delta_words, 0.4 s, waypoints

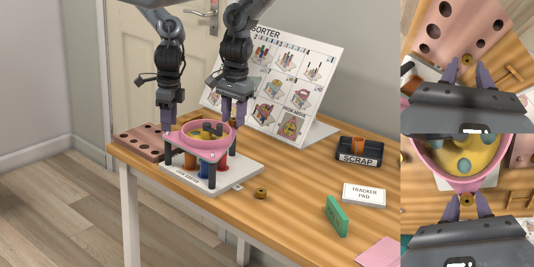R 103 657 1423, 0 100 0, -77 0 63, 38. L -82 723 1524, 0 100 0, 27 0 96, 42. Base. Camera 770, 1 44 90, 100 -2 0

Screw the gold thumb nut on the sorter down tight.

R right 1 up 1 close 35 L right 0 B500500500
